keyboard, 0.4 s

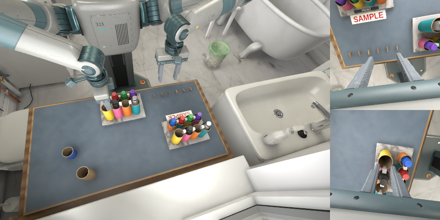R -184 631 358, 0 100 1, -28 -1 96, 30. L 77 593 499, 0 100 0, -96 0 -27, 64. Base. Camera 778, 10 88 47, 99 -11 0

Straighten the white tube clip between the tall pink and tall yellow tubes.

R> a21 r54 s4 z34
